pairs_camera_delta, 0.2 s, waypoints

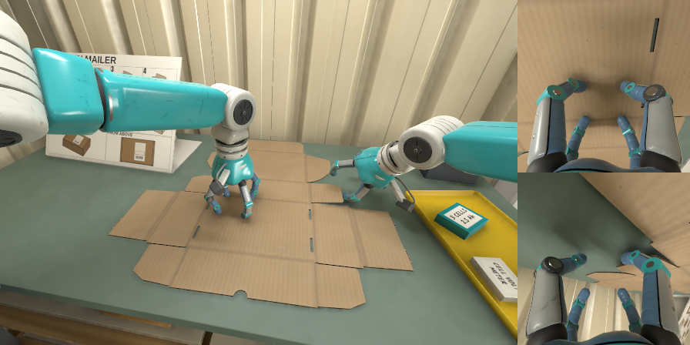R 216 15 563, -23 29 93, -92 -38 -11, 66, tips 0 -40 123, 41 0 123, 0 40 123, -40 0 123. L -52 65 522, -1 82 57, -83 31 -46, 66, tips 0 39 123, 40 0 123, 0 -40 123, -39 0 123. Base. Head 8 34. Camera 363, 0 -83 -56

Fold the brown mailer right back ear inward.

R: position x=-13 y=-4 z=+1 rotation rx=+0.5 ry=-2.0 rz=+2.9 grip=+1 thumb thumb_x=+0 thumb_y=+0 thumb_z=+0 index index_x=+0 index_y=+0 index_z=+0 middle middle_x=+0 middle_y=+0 middle_z=+0 ring ring_x=+0 ring_y=+0 ring_z=+0 | L: position x=+0 y=+7 z=+2 rotation rx=+0.1 ry=-0.5 rz=+0.3 grip=+1 thumb thumb_x=+0 thumb_y=+0 thumb_z=+0 index index_x=+8 index_y=+0 index_z=+1 middle middle_x=+0 middle_y=-2 middle_z=+0 ring ring_x=+0 ring_y=+0 ring_z=+0 | base forward=+0 left=+0 turn_left=+0.0 | head pan=+0.1 tilt=+0.0
